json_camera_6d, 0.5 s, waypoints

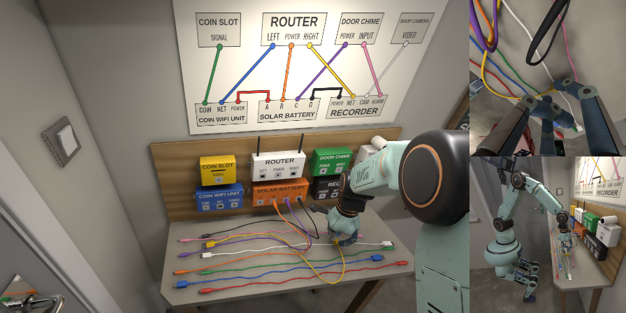R 331 277 704, 4 81 58, 84 -34 42, 29, tips 0 28 102, 17 9 147, -17 9 147. Base. Head -8 34. Camera 1428, 0 -83 -56
{"arm": {"position": [0.331, 0.277, 0.704], "rotation": [-0.540, -0.476, 0.694, 0.841, -0.342, 0.419], "gripper": 0.029, "thumb": [0.000, 0.028, 0.102], "index": [0.017, 0.009, 0.147], "middle": [-0.017, 0.009, 0.147]}, "base": [0.000, 0.000, 0.000], "head": [-0.132, 0.595]}

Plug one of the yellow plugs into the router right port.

{"arm": {"position": [0.342, 0.241, 0.689], "rotation": [-0.582, -0.458, 0.672, 0.812, -0.372, 0.450], "gripper": 0.029, "thumb": [0.000, 0.028, 0.102], "index": [0.016, 0.010, 0.147], "middle": [-0.017, 0.009, 0.147]}, "base": [0.000, 0.000, 0.000], "head": [-0.131, 0.597]}
